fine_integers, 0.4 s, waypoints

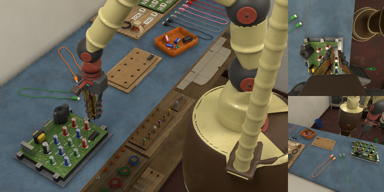R 509 121 899, 1 0 -100, -100 9 -1, 13. Camera -86 982 1961, 31 -66 -69, -90 -44 1
50928,12060,89947,-21161,23121,-132,1276

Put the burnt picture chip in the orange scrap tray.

50243,-2052,90118,-25775,17954,-34,0
